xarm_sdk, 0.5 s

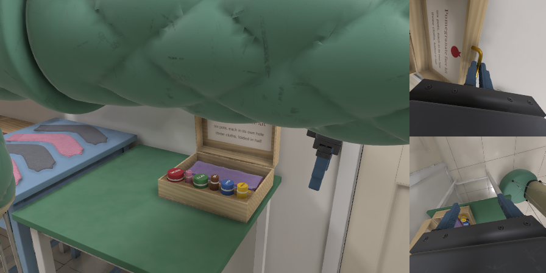R 558 -523 1007, 0 13 -99, -100 -1 0, 86. L 890 -187 1094, 88 6 -48, 48 -1 88, 8. Base. Camera -117 -612 1337, 82 44 -37, 47 -88 1
right.set_servo_cartesian([557.6, -523.0, 1007.0, -179.7, 7.7, -89.1])
right.set_gripper_position(668)
left.set_servo_cartesian([889.5, -187.3, 1094.2, 118.6, -2.1, 93.0])
left.set_gripper_position(60)
base.move(0.0, 0.0, 0.0)

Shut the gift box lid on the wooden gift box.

right.set_servo_cartesian([557.3, -523.0, 1007.1, -179.7, 7.7, -89.1])
left.set_servo_cartesian([832.3, -187.7, 1088.8, 119.7, -1.5, 93.0])
left.set_gripper_position(46)
